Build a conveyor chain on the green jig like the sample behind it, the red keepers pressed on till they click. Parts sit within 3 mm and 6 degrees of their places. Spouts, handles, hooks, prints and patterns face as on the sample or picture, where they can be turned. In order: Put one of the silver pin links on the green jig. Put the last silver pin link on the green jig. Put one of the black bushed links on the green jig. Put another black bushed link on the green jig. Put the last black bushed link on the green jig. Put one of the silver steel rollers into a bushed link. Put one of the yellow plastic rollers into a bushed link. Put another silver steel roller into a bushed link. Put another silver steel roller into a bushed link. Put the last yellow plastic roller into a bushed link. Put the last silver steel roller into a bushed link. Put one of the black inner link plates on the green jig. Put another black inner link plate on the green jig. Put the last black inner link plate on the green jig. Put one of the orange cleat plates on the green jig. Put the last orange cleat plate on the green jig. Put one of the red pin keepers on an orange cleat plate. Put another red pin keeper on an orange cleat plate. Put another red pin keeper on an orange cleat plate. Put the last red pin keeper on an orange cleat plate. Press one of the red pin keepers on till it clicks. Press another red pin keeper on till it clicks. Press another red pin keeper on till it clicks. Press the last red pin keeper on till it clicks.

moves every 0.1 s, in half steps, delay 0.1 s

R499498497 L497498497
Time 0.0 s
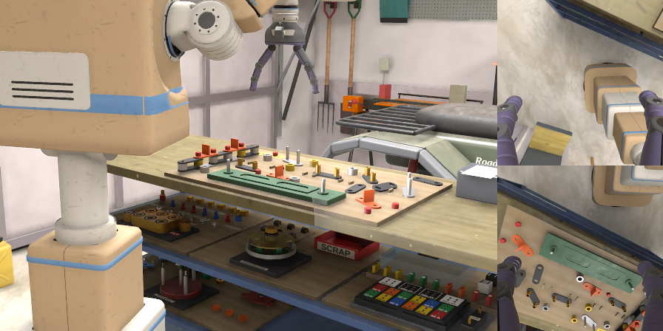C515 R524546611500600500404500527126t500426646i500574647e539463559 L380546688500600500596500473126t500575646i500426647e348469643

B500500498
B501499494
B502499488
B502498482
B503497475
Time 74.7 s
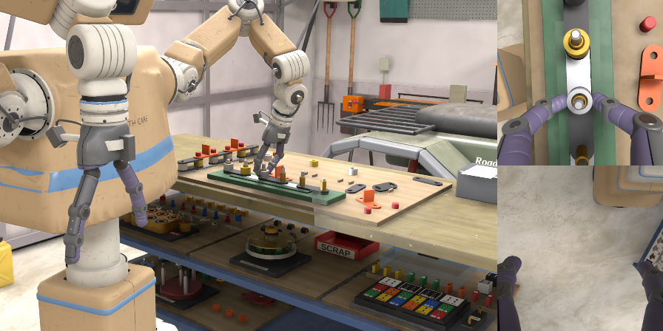C515 R456575442500600500542500591126t500426646i500574647e402487440 L515608656474594522564500577023t500520646i500480646e499504663

Lt500496499i500506498
Lt500499500i500501500
Lt500502500i500498500
L497494501t500504500i500496500
L497482501t500507500i500494500
L497470501
L497452503
L496442511500502500500t500502500i500498500
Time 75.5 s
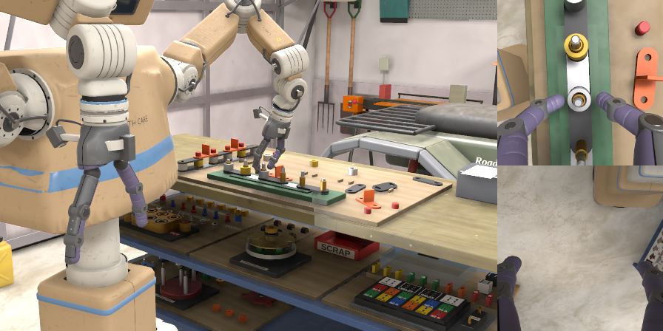C515 R456575442500600500542500591126t500426646i500574647e402487440 L515602657474594522564500577037t500527646i500474647e496500662

L498454533498504499500
L501472555499506497500
L502490578497508497500
L504496598497508495500
L503498606497510495500
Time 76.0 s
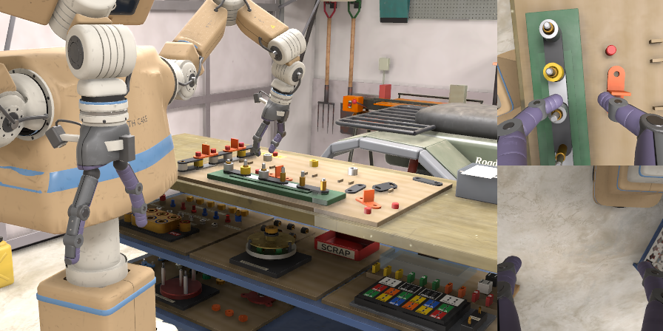C515 R456575442500600500542500591126t500426646i500574647e402487440 L516596673478595520568501573038t500528646i500473647e487498667

L503500606497512495500
L502506604497512495500e491510514
L503512606497510495500e499516515
L503518608497510495500e507526517
L503522608496512494500e513534517
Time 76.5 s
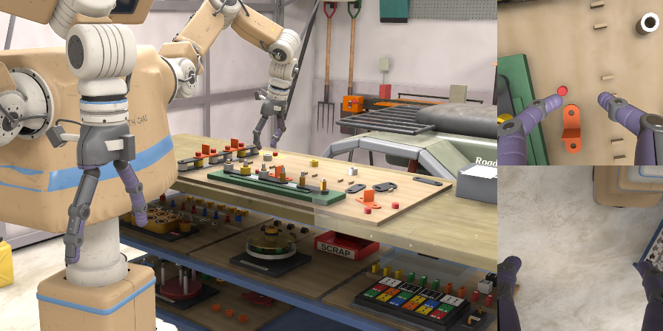C515 R456575442500600500542500591126t500426646i500574647e402486440 L517599701483597517575501567039t500528646i500473647e484502671

L503522606498512493500
L504522604498510493500
L504522598497510495500
L504520585497510495500
L501514563
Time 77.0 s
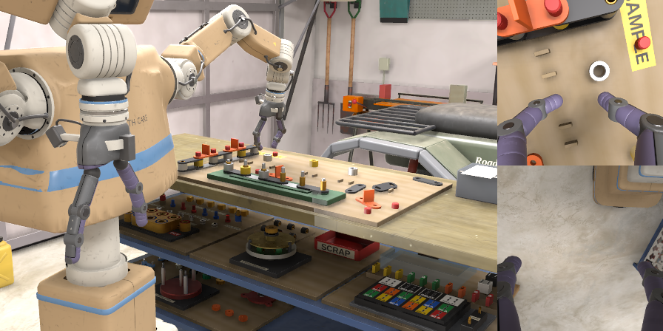C515 R456575442500600500542500591126t500426646i500574647e402486440 L519606729489598514581501559039t500528646i500473647e492516676

L500508538501504498500
L499502516
hold
L498498499
hold
hold
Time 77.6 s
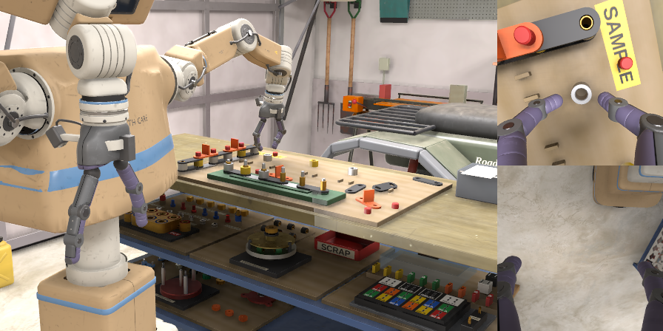C515 R456575442500600500542500591126t500426646i500574647e402486440 L520607733490598514582500558039t500528646i500473647e494521676

hold
hold
hold
L497496497
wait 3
L497504497
L497512497
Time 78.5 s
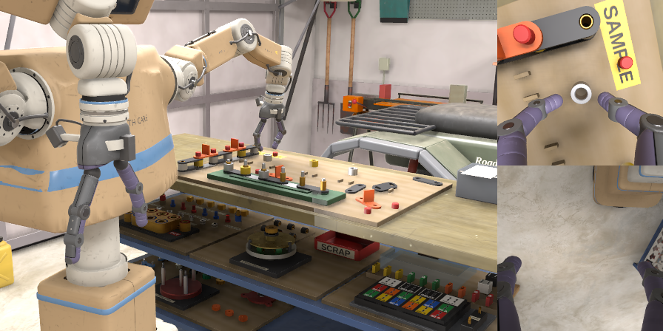C515 R456575442500600500542500591126t500426646i500574647e402486440 L520607733490598514582500558039t500528646i500473647e494521676

L497522497
L498528499t500495500i500505500
L498526499
L496516499t500495500i500505500
L496504499t500495500i500505500
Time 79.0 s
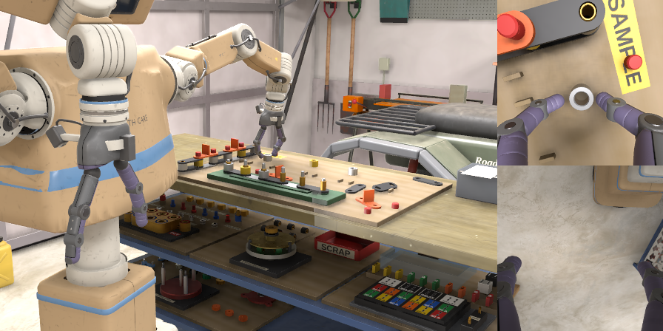C515 R456575442500600500542500591126t500426646i500574647e402486440 L520614732489598514582501558031t500524646i500476647e494525677

Lt500495500i500505500
Lt500495500i500505500
Lt500498499i500503499
Lt500495498i500507497
L498498499t500492497i500513495
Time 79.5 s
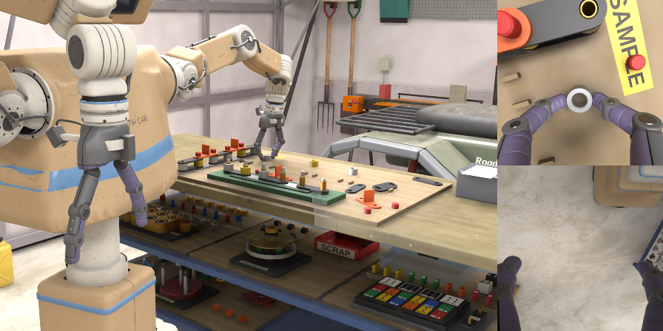C515 R456575442500600500542500591126t500426646i500574647e402486440 L520614732490598514582500558024t500520646i500480647e494525677

Lt500491497i500513495
Lt500491497i500513496
L497494497
L496482499
L497464497
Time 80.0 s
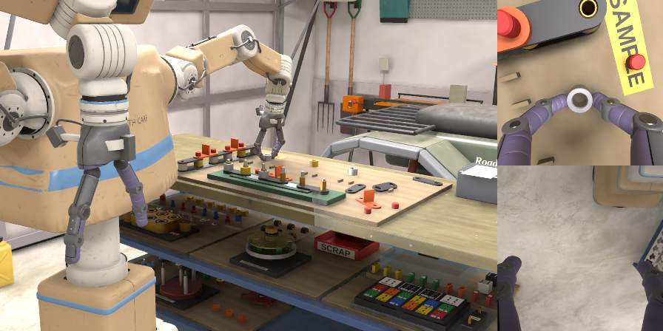C515 R456575442500600500542500591126t500426646i500574647e402486440 L520612732490598514582500558023t500520646i500481646e494524677

L497440482
L499422464
L503422438
L504436415
L506460397
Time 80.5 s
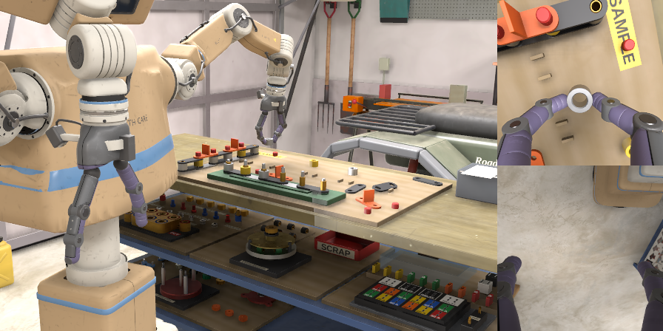C515 R456575442500600500542500591126t500426646i500574647e402486440 L521597720490598515582500558023t500520646i500481646e488507673

L506482391
L507494389
L507496389
L508498385
L508498385
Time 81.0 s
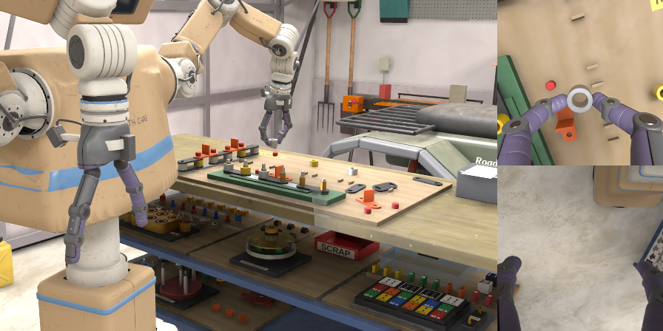C515 R456575442500600500542500591126t500426646i500574647e402486440 L523595691490598515582500558023t500520646i500481646e482498670

L507498387
L507498387
L508498385
L507498387
L507502393
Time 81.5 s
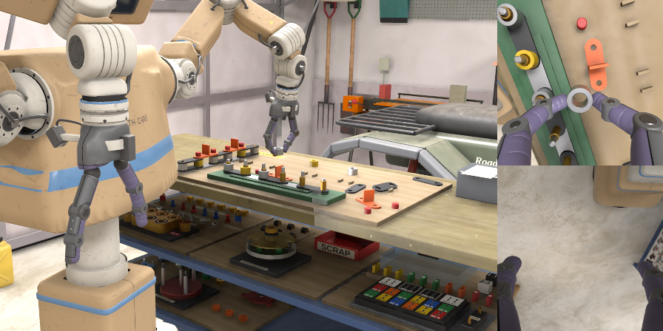C515 R456575442500600500542500591126t500426646i500574647e402486440 L525595659490598516582499558023t500520646i500481646e488497665

L505506407
L504508430
L502506456
L498502480
L498500493
